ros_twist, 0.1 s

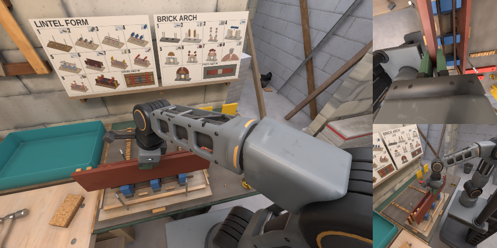R 294 218 268, 0 27 -96, 100 0 1, 12. Base. Head -12 44. Camera 20 149 677, 70 -15 -69, -21 -98 0

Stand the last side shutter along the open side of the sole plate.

twist: {linear: {x: -0.040, y: -0.001, z: -0.206}, angular: {x: 0.00, y: 0.00, z: 0.00}}
gripper: {position: 0.000}
cmd_vel: {linear: {x: 0.000, y: 0.000}, angular: {z: 0.00}}
head: {pan: 0.00, tilt: 0.00}
